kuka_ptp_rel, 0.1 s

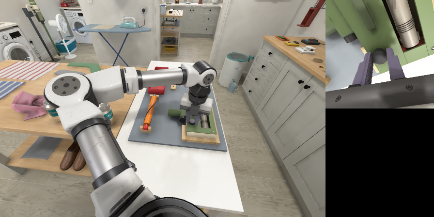R joints -52 108 85 118 71 86 -53, 655 -70 77, 0 0 -100, -23 -97 0, 25. Torso joints 617. Base. Camera 252 10 514, 73 9 -68, 12 -99 0

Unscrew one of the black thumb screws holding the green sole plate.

PTP_REL {A1 0.04, A2 -0.73, A3 -0.54, A4 -0.07, A5 0.33, A6 0.80, A7 -12.90}
GRIP(0.3)
